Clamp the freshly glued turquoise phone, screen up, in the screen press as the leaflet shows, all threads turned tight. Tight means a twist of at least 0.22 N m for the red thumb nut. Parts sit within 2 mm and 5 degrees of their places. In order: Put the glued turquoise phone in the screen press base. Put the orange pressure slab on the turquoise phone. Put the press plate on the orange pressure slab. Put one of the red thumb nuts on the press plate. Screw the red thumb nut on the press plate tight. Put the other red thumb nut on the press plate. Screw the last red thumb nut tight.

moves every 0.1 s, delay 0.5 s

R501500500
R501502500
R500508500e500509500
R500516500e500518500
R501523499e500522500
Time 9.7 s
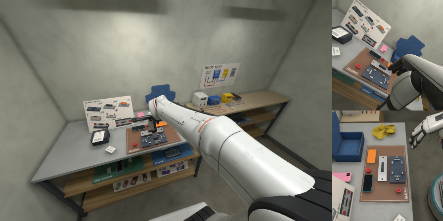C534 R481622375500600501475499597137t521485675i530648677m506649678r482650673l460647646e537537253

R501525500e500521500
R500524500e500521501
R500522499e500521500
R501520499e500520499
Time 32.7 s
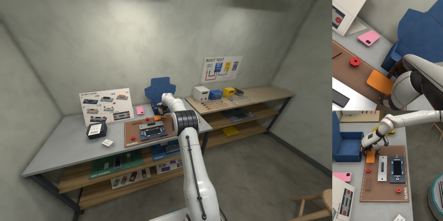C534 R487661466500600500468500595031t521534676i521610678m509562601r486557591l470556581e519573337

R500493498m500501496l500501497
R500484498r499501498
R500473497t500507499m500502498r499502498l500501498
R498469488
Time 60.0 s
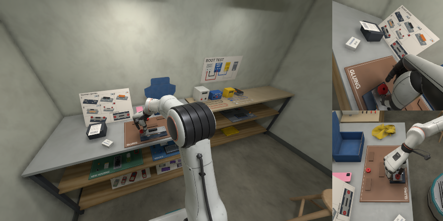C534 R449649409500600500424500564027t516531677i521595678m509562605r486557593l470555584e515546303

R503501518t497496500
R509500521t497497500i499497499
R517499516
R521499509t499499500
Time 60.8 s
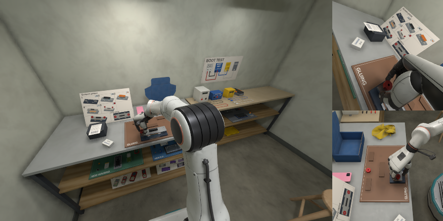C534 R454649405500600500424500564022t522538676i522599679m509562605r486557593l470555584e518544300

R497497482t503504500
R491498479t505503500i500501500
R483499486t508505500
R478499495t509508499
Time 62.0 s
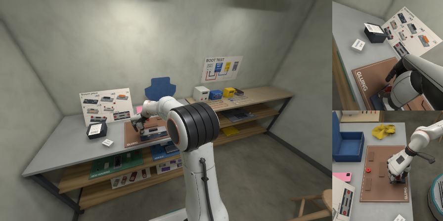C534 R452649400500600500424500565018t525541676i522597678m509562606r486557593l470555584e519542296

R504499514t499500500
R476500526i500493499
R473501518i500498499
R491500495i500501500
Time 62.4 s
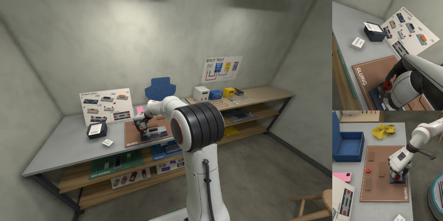C534 R454649405500600500424500564022t522537677i522599678m509562606r486557593l470555585e518544300

R497497481i500502500
R491498479t505503500
R482499486t508504500
R478499495t509508499
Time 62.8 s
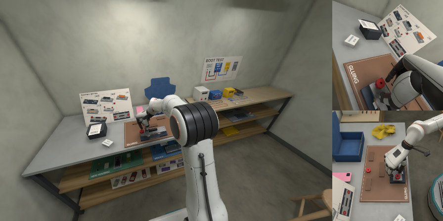C534 R453649413500600500424500565020t521537677i521595678m509562606r486557593l470555585e516547306

R497500487t508512498
R527499470t503514498
R530497476t499505499
R511498500t497498500
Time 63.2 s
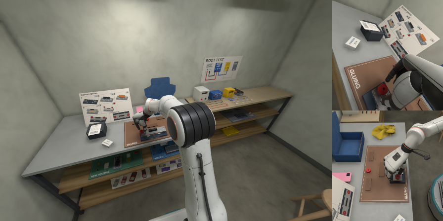C534 R449650408500600500424500564028t516530677i521595678m509562606r486557593l470555585e515546303

R503501518t496496500
R509500522t497497501
R517499516i499497500
R521500509i499496499
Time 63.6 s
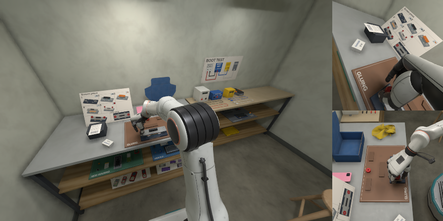C534 R450650401500600500424500565018t525539676i521596678m509562606r486557593l470555585e517543298

R503500514i500494499
R476500525
R473500517i500498500
R491500495i500501500
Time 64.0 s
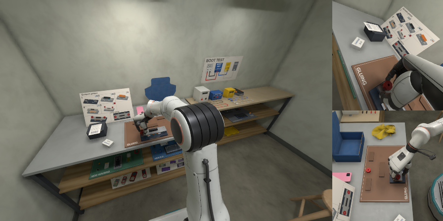C534 R454650406500600500424500564023t521537677i521599679m509562606r486557593l470555585e518544301

R497498482t503504499
R491498479t506503499i500501500
R495499484t508504499
R507500492t510508499
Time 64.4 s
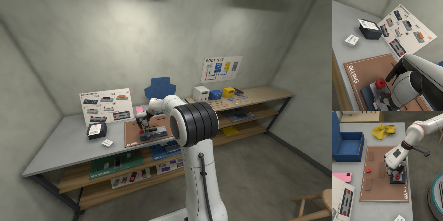C534 R451650414500600499424501564023t520534677i521595678m509562606r486557593l470555585e515548307

R511500498t506508499
R507499499t503505500
Rt498500500
R501499499t497498501
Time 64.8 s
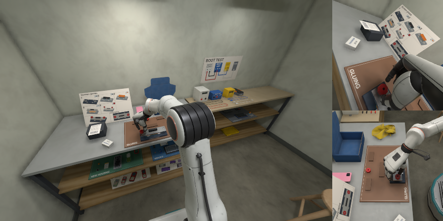C534 R449650408500600500423500564027t517530677i522596678m509562606r486557593l470555585e515545303

Rt497497500
Rt498498500
hold
hold
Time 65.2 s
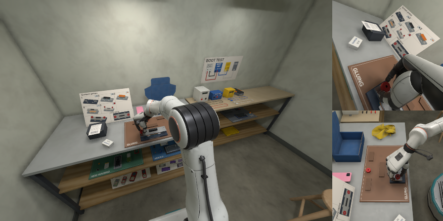C534 R452650407500600500424500565018t525539676i522596678m509562606r486557593l470555585e517545302

R502499499
hold
hold
hold
R499498493
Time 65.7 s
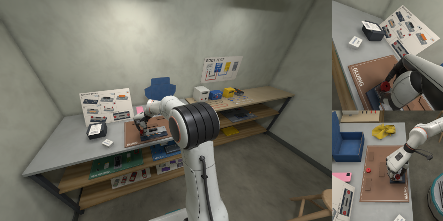C534 R452650407500600500424500565021t521537676i522596678m509562606r486557593l470555585e517545302

R499497488
R505497496
R513499507
R520500510
R518500508i500496499
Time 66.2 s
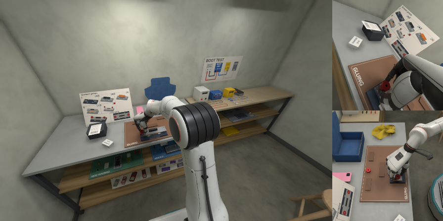C534 R452650407500600500424500565021t521537676i522596678m509562606r486557593l470555585e517544301

R496500517
R473500525i500495499
R477500511i500499500
R494499490i500501500
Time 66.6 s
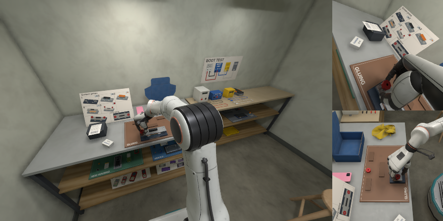C534 R454650406500600500424500565023t521537676i521599679m509562606r486557593l470555585e518544300

R496498480t504504500
R489498481
R481499489t508506500
R481499494t509510499
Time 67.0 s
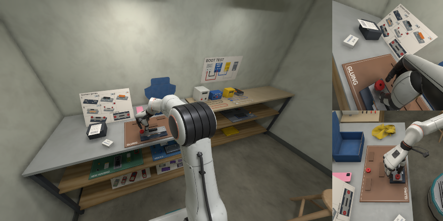C534 R452650413500600499424500565022t521536676i522595678m509562606r486557593l470555585e515548307

R505499482t507514498
R531498469t502513498
R526498481t498503500
R506499507t496497500
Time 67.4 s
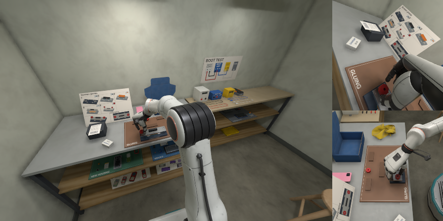C534 R448650408500600500424500564029t517529677i522596678m509562606r486557593l470555585e514546303

R504501520i499496500
R511500520t498497500
R519499514i499497500
R518499510i500494499
